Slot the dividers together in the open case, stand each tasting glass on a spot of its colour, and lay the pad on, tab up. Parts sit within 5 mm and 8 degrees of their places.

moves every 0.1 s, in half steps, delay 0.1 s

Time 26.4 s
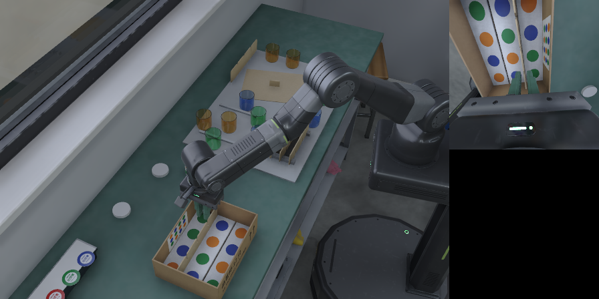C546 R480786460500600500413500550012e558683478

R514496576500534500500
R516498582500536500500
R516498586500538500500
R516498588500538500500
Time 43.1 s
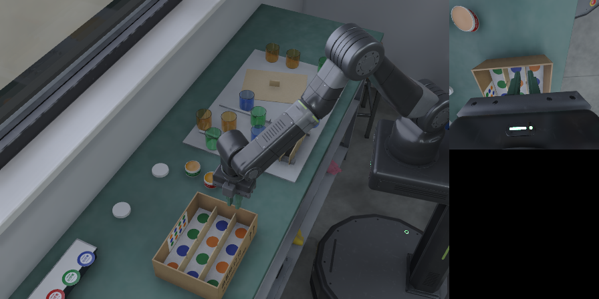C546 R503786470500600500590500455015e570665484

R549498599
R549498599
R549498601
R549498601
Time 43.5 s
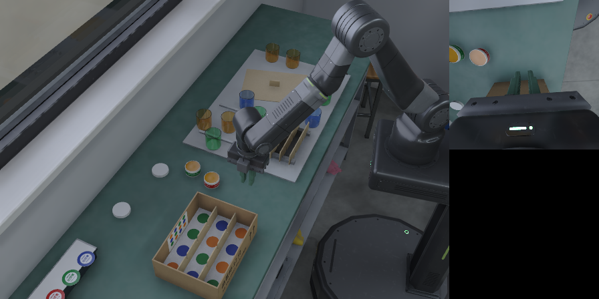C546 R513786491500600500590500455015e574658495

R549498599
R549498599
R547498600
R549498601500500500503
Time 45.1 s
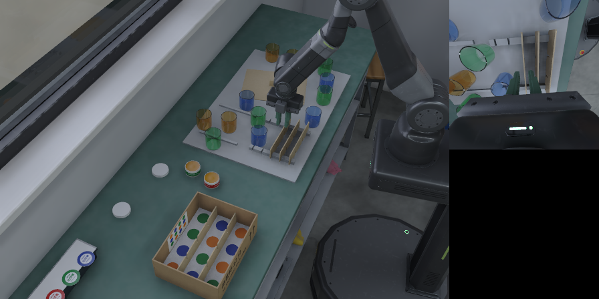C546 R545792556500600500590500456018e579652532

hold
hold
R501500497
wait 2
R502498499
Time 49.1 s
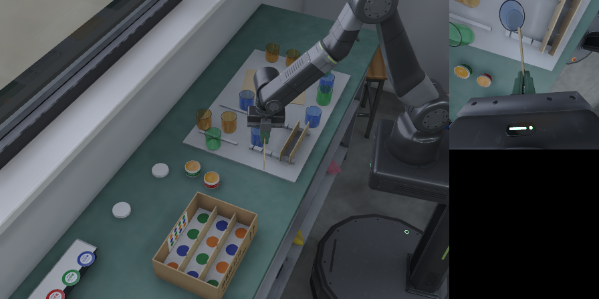C546 R525781521500600500600500496002e582649511

R448498403498466501500
R448498404498464501500
R448498404498464501500
R448498404499464503500
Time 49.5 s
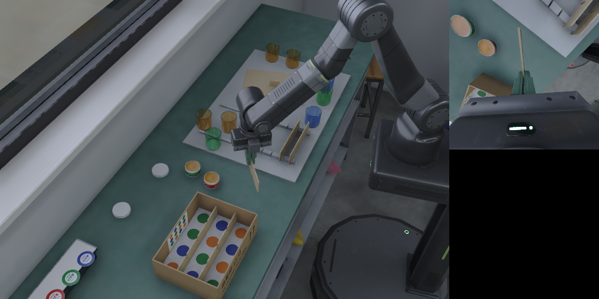C546 R513781500501600500597499523002e576654500

R448498404501464502500
R448498404500464500500
R448500404498464501500
R448500404498466501500
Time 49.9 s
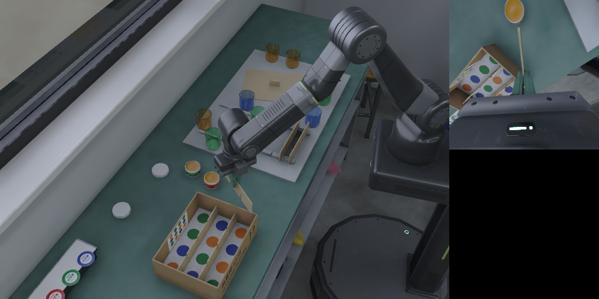C546 R501781479500600501587499549002e571662489

R448498404498466501500
R448498404498464501500
R448498404498464501500
R449498406500466500500
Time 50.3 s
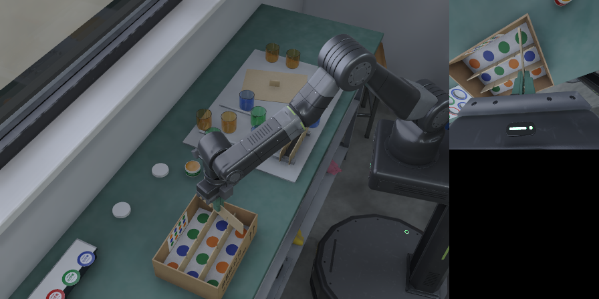C546 R489781458500600500571500570002e565673479

R453498409501466502500
R457500420499470503500
R467500435498476501500
R479504459498484501500
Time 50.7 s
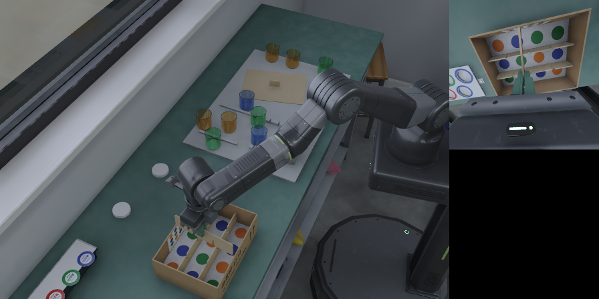C546 R478781438500600501551499586002e560689468

R488508477498492501500
R496504491500496500500
hold
hold
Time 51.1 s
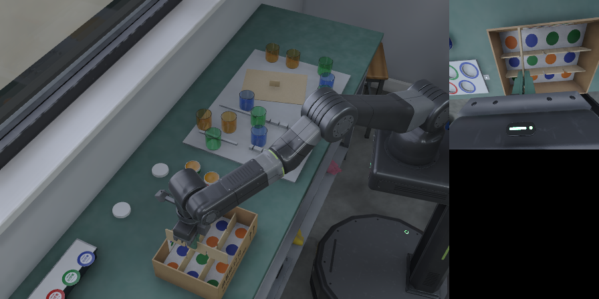C546 R475783431500600500544500590002e557697464

hold
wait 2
R501498504
hold
R503496503
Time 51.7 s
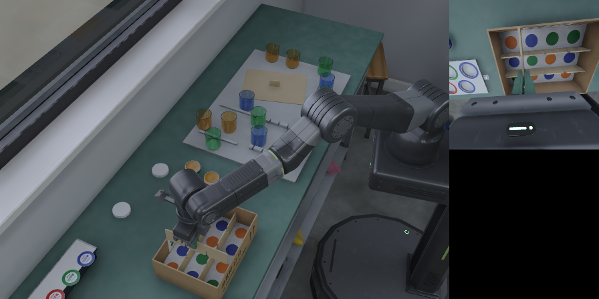C546 R474783432500600500544500590002e557697465

hold
hold
hold
R501510502
R501522502
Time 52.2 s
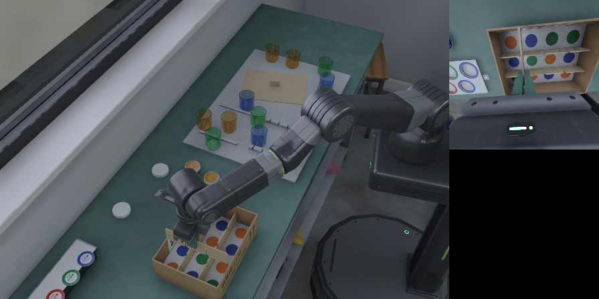C546 R475782432500600500544500590002e557697465

R501534502
R503542501
R503542501
R502534499
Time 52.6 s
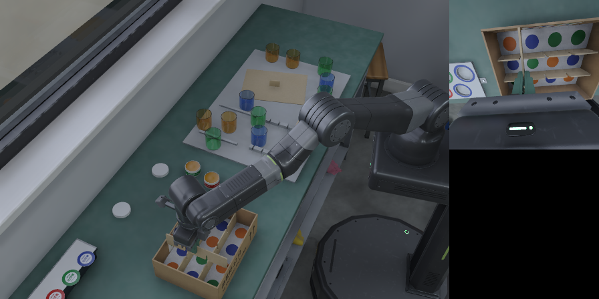C546 R474790432501600500544499590002e556701464

R502530499
R501528497
R501526497
R502524499
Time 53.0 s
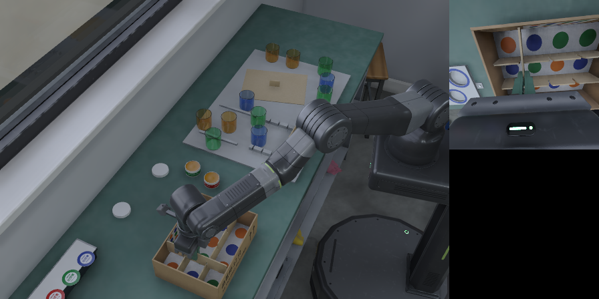C546 R474797431500600500544500590002e555705463

R503520501
R501516502
R503510501
R503502501
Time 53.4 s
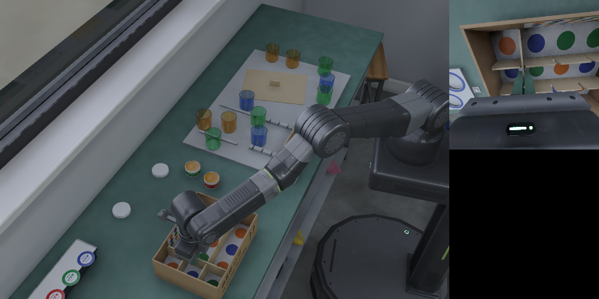C546 R474802431500600500544500590002e554708462

hold
hold
R503498501498500501510
hold
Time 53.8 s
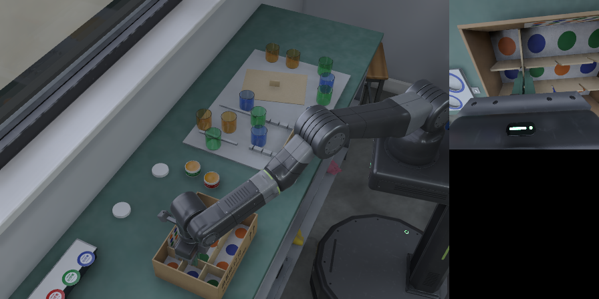C546 R474803431500600500544500590002e554709462

hold
hold
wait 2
R503484501
R503468501
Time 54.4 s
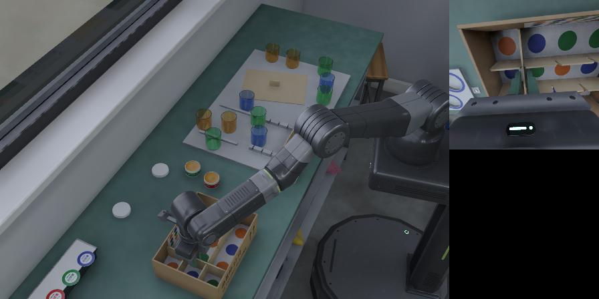C546 R474803431500600500544500590012e554708462

R503442503
R504426505
R510434513501496502500
R518456527500490500500
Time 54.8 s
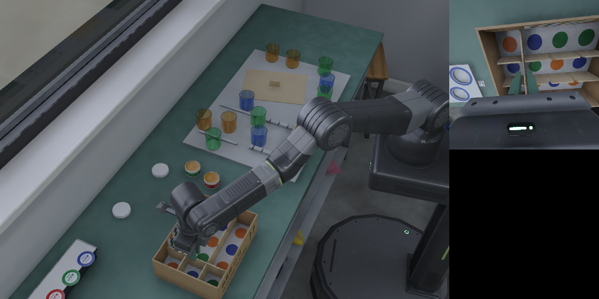C546 R474792431500600499544501590012e556702464

R530476546500482500500
R543490564500476500500
R555496582500470500500
R558498591500468500500
